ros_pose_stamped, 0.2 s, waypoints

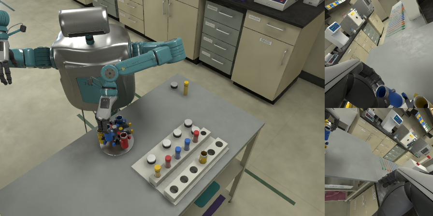R 299 -314 322, 0 0 -100, 100 -1 0, 96, tips 15 -12 123, 21 106 124, 4 106 125. L 527 65 186, 0 -1 -100, -98 20 0, 24, tips 15 -27 124, 21 -66 125, 4 -65 125. Base. Camera 1280 200 1016, -71 9 -70, 12 99 1
right_pose: {position: {x: 0.2994, y: -0.3139, z: 0.3217}, orientation: {x: 0.710, y: 0.704, z: 0.000, w: 0.002}}
right_gripper: {position: 0.0960}
right_thumb: {thumb_x: 0.0150, thumb_y: -0.0121, thumb_z: 0.1231}
right_index: {index_x: 0.0212, index_y: 0.1057, index_z: 0.1242}
right_middle: {middle_x: 0.0040, middle_y: 0.1063, middle_z: 0.1253}
left_pose: {position: {x: 0.5270, y: 0.0648, z: 0.1858}, orientation: {x: 0.631, y: -0.776, z: 0.002, w: 0.002}}
left_gripper: {position: 0.0239}
left_thumb: {thumb_x: 0.0147, thumb_y: -0.0267, thumb_z: 0.1240}
left_index: {index_x: 0.0212, index_y: -0.0659, index_z: 0.1251}
left_middle: {middle_x: 0.0036, middle_y: -0.0653, middle_z: 0.1248}
base: {forward: 0.0000, left: 0.0000, turn_left: 0.000}

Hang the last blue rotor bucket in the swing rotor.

right_pose: {position: {x: 0.2994, y: -0.3136, z: 0.3218}, orientation: {x: 0.711, y: 0.704, z: 0.000, w: 0.002}}
right_thumb: {thumb_x: 0.0150, thumb_y: -0.0120, thumb_z: 0.1231}
right_index: {index_x: 0.0212, index_y: 0.1056, index_z: 0.1243}
left_pose: {position: {x: 0.5270, y: 0.0656, z: 0.1774}, orientation: {x: 0.637, y: -0.771, z: 0.005, w: 0.004}}
left_gripper: {position: 0.0089}
left_thumb: {thumb_x: 0.0155, thumb_y: -0.0417, thumb_z: 0.1201}
left_index: {index_x: 0.0207, index_y: -0.0559, index_z: 0.1224}
left_middle: {middle_x: 0.0040, middle_y: -0.0605, middle_z: 0.1230}
base: {forward: -0.0001, left: -0.0001, turn_left: 0.000}
